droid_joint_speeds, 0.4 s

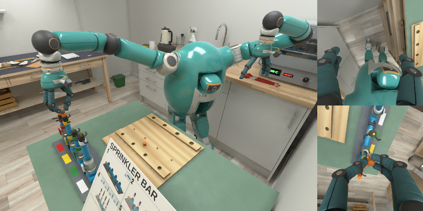R joints 52 118 -49 52 114 -95 7, 262 -760 280, 5 -6 -100, 67 -74 8, 7, tips 0 -13 145, 12 10 146, -12 13 146. L joints 121 61 -64 114 -55 101 -3, 327 98 329, 0 0 -100, 0 -100 0, 126, tips 0 75 145, 12 -74 147, -12 -74 147. Torso joints 469. Base. Camera 886 -618 635, -79 31 -53, 36 93 2

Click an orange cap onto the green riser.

[0.00, 0.02, -0.02, 0.01, 0.02, 0.01, -0.01, 1.00, 0.000, 0.000, 0.000, 0.000, 0.000, 0.000, 0.000, 0.000, 0.000, 0.01, 0.00, 0.00, 0.01, 0.01, 0.00, 0.01, 0.00, 0.000, 0.000, 0.000, 0.000, 0.000, 0.000, 0.000, 0.000, 0.000, 0.000, 0.145, 0.058, -0.001]
